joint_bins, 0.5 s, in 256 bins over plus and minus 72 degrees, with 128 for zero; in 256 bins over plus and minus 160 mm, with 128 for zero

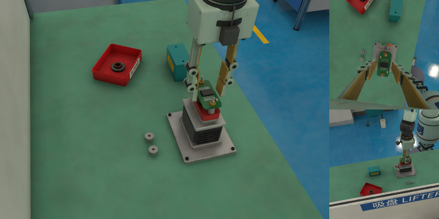R joints -38 34 117 0 29 -127, 554 412 182, 0 0 -100, -25 -97 0, 61. Torso joints 166. Base. Camera 102 818 732, 58 -36 -73, -50 -87 3

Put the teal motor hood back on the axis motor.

129 122 124 128 137 127 89 128 128 128 128
